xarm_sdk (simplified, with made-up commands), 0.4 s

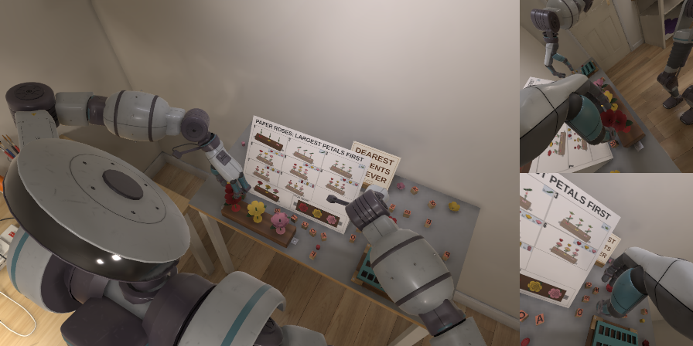R 597 -285 153, 0 0 -100, 99 -12 0, 45, tips 22 25 154, 34 90 155, 9 91 155. L 485 146 163, 1 1 -100, 13 99 1, 43, tips 21 -26 154, 33 -89 155, 9 -90 155. Base. Camera -5 -331 1200, 46 33 -82, 49 -87 -8
right.set_servo_cartesian([597.4, -284.9, 153.3, 179.9, 0.0, 82.8])
right.set_gripper_position(321)
right.move_thumb(21.7, 25.1, 153.6)
right.move_index(33.6, 90.2, 154.7)
right.move_middle(8.9, 90.6, 154.7)
left.set_servo_cartesian([485.1, 146.5, 163.3, 179.3, 0.6, 172.4])
left.set_gripper_position(308)
left.move_thumb(21.0, -25.9, 153.5)
left.move_index(33.5, -88.9, 155.1)
left.move_middle(9.0, -90.0, 154.6)
base.move(0.0, 0.0, 0.0)

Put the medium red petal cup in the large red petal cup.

right.set_servo_cartesian([598.1, -284.4, 152.6, 180.0, 0.0, 82.8])
right.set_gripper_position(320)
right.move_thumb(21.6, 25.4, 153.6)
right.move_index(33.7, 90.1, 154.7)
right.move_middle(8.9, 90.7, 154.7)
left.set_servo_cartesian([477.4, 138.1, 153.4, 179.8, 0.5, 172.9])
left.set_gripper_position(293)
left.move_thumb(21.0, -27.3, 153.4)
left.move_index(33.4, -87.7, 155.0)
left.move_middle(9.0, -89.7, 154.5)
